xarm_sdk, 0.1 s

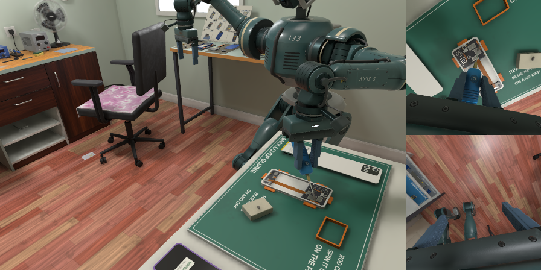R 398 -251 193, 0 0 -100, 0 -100 0, 110. L 473 434 84, 3 9 -100, 92 -40 0, 29. Base. Camera 967 781 492, -45 -75 -49, -84 54 -5
right.set_servo_cartesian([398.1, -251.4, 193.0, -179.9, 0.0, 0.0])
right.set_gripper_position(850)
left.set_servo_cartesian([472.8, 434.4, 84.4, -179.9, -5.3, 66.4])
left.set_gripper_position(225)
base.move(0.0, 0.0, 0.0)

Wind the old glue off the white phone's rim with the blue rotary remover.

right.set_servo_cartesian([398.1, -251.5, 193.1, -179.9, -0.1, -0.1])
left.set_servo_cartesian([483.8, 428.0, 97.4, -180.0, -5.2, 66.4])
left.set_gripper_position(0)
base.move(-0.1, 0.0, 0.0)
